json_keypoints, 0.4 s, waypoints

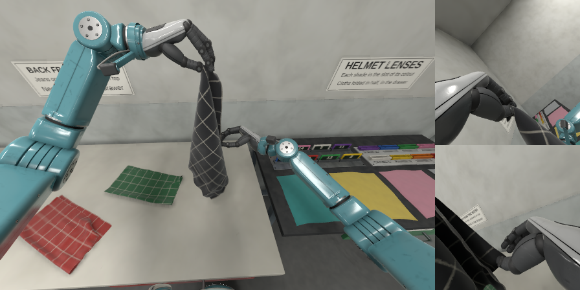R 550 -22 1128, -10 95 -29, 98 14 14, 17, tips 15 32 123, 21 63 125, 4 65 125. L 487 22 1401, 4 -74 -67, -3 67 -74, 0, tips 14 -43 124, 21 -51 125, 6 -51 126. Base. Head 0 42. Camera 115 0 1501, 74 0 -67, 0 -100 0
{"right": {"points": [561.6, -136.0, 1162.2, 531.5, -24.3, 1125.3, 567.6, -19.0, 1130.5], "thumb": [15.4, 32.4, 123.4], "index": [20.9, 63.2, 124.7], "middle": [4.1, 65.3, 124.9]}, "left": {"points": [482.4, 110.7, 1481.5, 487.1, 28.3, 1393.9, 487.6, 14.9, 1408.8], "thumb": [13.6, -43.1, 123.9], "index": [20.5, -50.7, 125.2], "middle": [6.2, -50.8, 125.6]}, "base": [0.0, 0.0, 0.000], "head": [0.000, 0.736]}

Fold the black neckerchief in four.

{"right": {"points": [561.5, -133.0, 1162.3, 532.3, -21.2, 1125.4, 566.8, -16.1, 1130.4], "thumb": [15.1, 29.1, 124.2], "index": [20.8, 63.8, 125.0], "middle": [4.1, 64.3, 125.3]}, "left": {"points": [482.4, 110.7, 1481.6, 487.0, 28.3, 1393.9, 487.6, 14.9, 1408.8], "thumb": [18.7, -71.3, 110.0], "index": [19.2, -32.7, 116.1], "middle": [5.3, -40.7, 120.2]}, "head": [0.000, 0.738]}
